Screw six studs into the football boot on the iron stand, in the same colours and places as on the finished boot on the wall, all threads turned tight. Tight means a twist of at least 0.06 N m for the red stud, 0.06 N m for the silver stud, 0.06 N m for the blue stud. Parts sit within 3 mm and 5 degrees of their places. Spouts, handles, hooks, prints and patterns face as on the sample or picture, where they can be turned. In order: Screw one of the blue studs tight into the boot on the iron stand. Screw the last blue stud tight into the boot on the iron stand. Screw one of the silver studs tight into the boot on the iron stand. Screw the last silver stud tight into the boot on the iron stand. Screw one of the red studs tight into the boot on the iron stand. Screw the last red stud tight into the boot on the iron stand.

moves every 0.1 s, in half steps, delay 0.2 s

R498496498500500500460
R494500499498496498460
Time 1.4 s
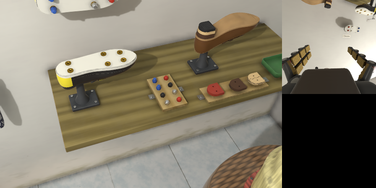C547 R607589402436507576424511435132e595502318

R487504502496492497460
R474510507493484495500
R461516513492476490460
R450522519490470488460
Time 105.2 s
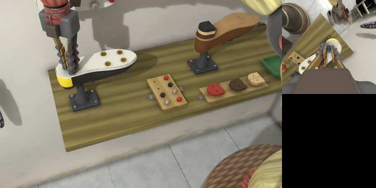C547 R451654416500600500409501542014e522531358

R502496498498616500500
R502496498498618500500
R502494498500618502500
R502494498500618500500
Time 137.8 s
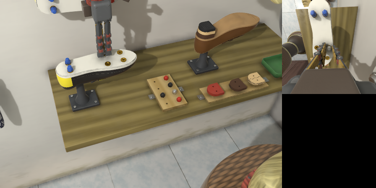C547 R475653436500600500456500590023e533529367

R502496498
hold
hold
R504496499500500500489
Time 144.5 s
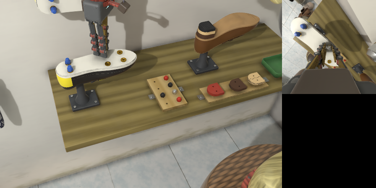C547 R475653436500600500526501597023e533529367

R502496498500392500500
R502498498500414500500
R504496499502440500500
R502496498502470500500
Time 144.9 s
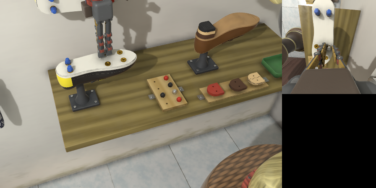C547 R475653436500600499447501585023e533530367

hold
R502496498
hold
R504496499500500500488
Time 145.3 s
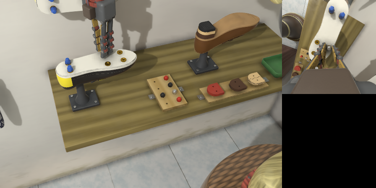C547 R475653436500600500426500568023e533529367

hold
hold
hold
hold
hold
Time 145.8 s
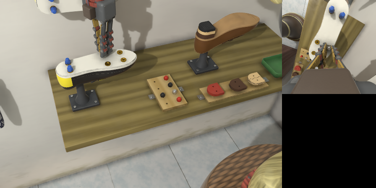C547 R475653436500600500426500568015e533529366

hold
hold
R502496498500512500500
R502496498498534500500
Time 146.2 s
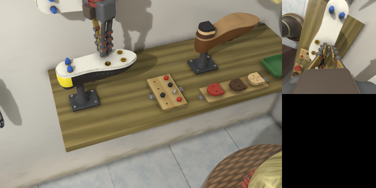C547 R475653436500600500426500568015e533529366

R502496498498564500500
R502496498500592502500
R502496498500610502500
R502498498500616500500
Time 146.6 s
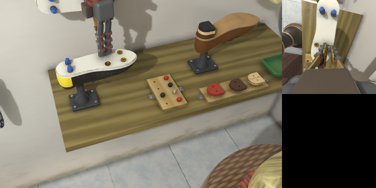C547 R475653436500600500460500591015e533529367

R502498498498618500500
R502496498498618502500
R502496498500618502500
R503496496500618502500
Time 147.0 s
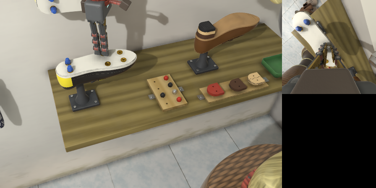C547 R475653436500600500530500595015e533529366

R503498496500618502500
R503498496498618502500
R503498496498618502500
R503498496498620502500
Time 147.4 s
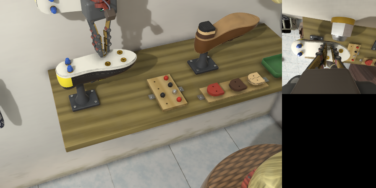C547 R475653436500600501591500542015e533529366

R503498496498620502500
R501498496498618502500
R500498498500618502500
R500498498500618502500
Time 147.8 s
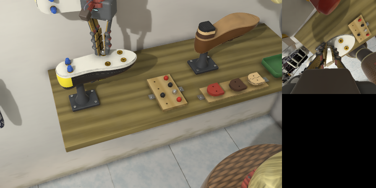C547 R475653436500600501592500460015e533529366

R500498498500618502500
R500496498498618502500
R500496498500600502500
R500496498500566502500
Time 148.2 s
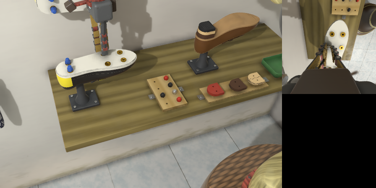C547 R475653436501600501533500405015e533529366

R500496498500536500500
R500496498500522500500
R500496498500520502500
R500496498500520502500
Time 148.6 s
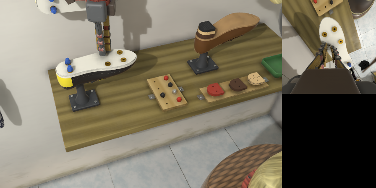C547 R475653436501600500490501401015e532529366

R500496498500516502500
hold
hold
R502496498500500500500
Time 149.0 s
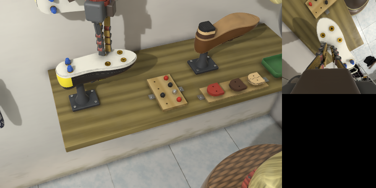C547 R475653436501600500477500403015e532529366

hold
hold
hold
R502496498500500500500
hold
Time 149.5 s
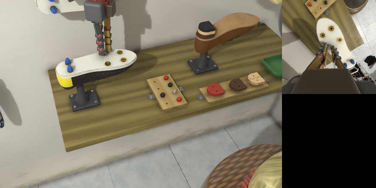C547 R475653436501600500476501403015e532529366

hold
hold
hold
R504496499500500500510
R504496499500500500508
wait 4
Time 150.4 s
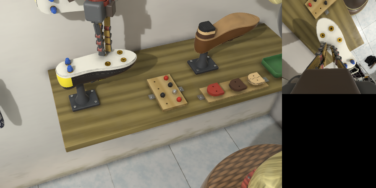C547 R475653436502600500476501403019e532529366

R502496500500476502500
R500498498500436502500
R500498498500404502500
R500496498500390500500
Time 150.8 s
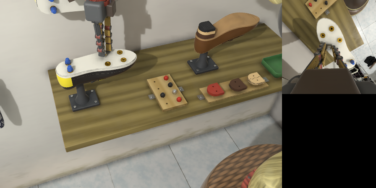C547 R475653436501600500487500401023e533529366

R502496500502384500500
R502496498502382500500
R504496499500382500500
R502496498500382500500
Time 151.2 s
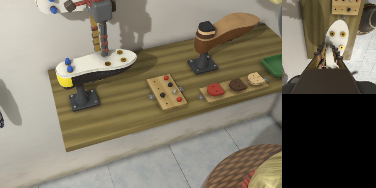C547 R474653436500600501552500415023e533529366

R502498498500382500500
R502498498500382500500
R504496499500382500500
R504496501502382500500
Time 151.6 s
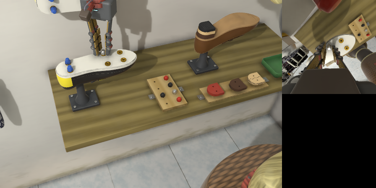C547 R475654436500600500598500481023e533529366

R502496500502382500500
R502496498502382500500
R502496498500382500500
R504496499500382500500
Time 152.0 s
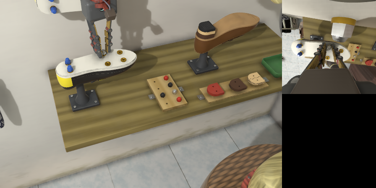C547 R475654436499600500580500560023e533529366

R504496499502382500500
R502496498502380500500
R502496498502384498500
R502496500500390498500
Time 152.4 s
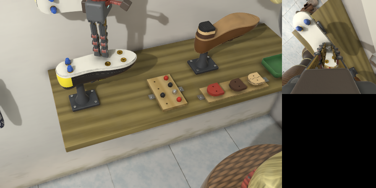C547 R475654436499600500499500600023e533529367

R502496498500416500500
R502496498500456502500
hold
hold
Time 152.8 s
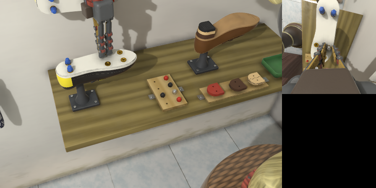C547 R474653436500600499440501580023e532530367

hold
R502496500500500500487
hold
hold
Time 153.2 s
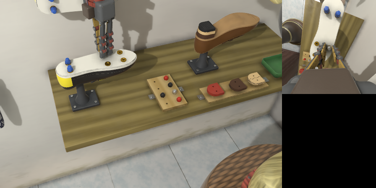C547 R475653436500600499435500576023e533530367

hold
hold
hold
hold
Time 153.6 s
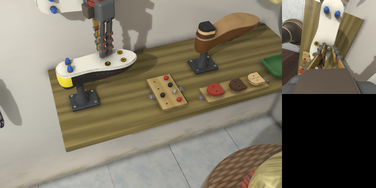C547 R474653436500600499435501576020e533530367

hold
hold
R504496499500500500495
R504496499500524500500
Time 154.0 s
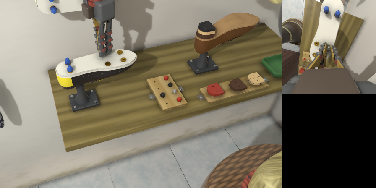C547 R474653436500600499435500576014e533530367

R504498499500564500500
R504498499500598500500
R504498499500612500500
R505498497498616500500
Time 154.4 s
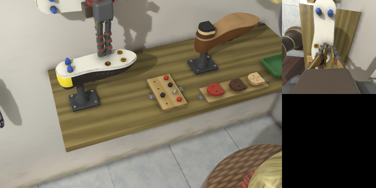C547 R474653436500600500459500591014e533529367

R503498496498618500500
R503498496498618500500
R503496496500618502500
R503496496500618502500
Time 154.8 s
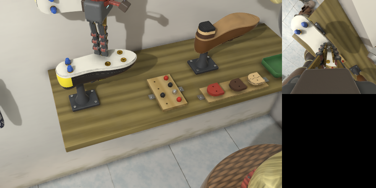C547 R475653436500600500548500588014e533529367

R503498496498618502500
R503498496498618502500
R503498496498618502500
R503498496498618502500
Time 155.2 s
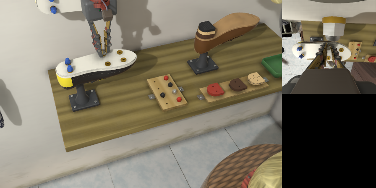C547 R475653436500600501597500523014e533529366

R501498496498618502500
R501498496500618502500
R500498498500618502500
R500498498500616502500
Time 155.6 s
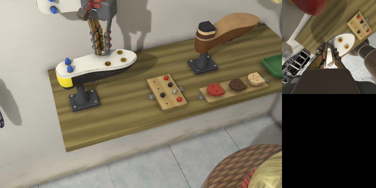C547 R475653436500600500588500453014e533529366

R500496498500614502500
R500496498500604502500
R500496498500588502500
R500496498500572502500
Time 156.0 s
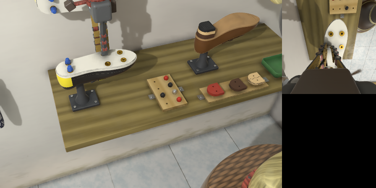C547 R475654436501600501526500404014e533529366

R500496498500558502500
R502496500500540500500
hold
R502498500500506500500
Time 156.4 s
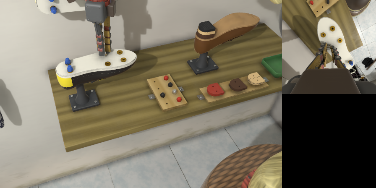C547 R475653436501600500477500403014e532529366

hold
hold
R502498500500500500510
R502498500500500500509
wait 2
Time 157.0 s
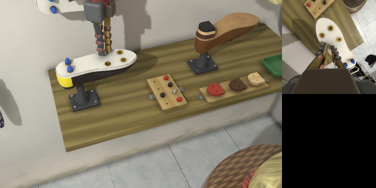C547 R475653436501600500474500403014e532530367

hold
hold
hold
R505494497
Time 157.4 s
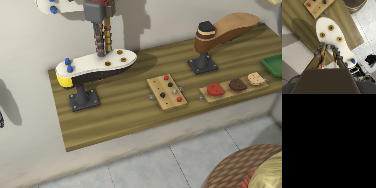C547 R474654436501600500474500403023e532530367

hold
hold
hold
R502482498500486502503
R505466497500470502500
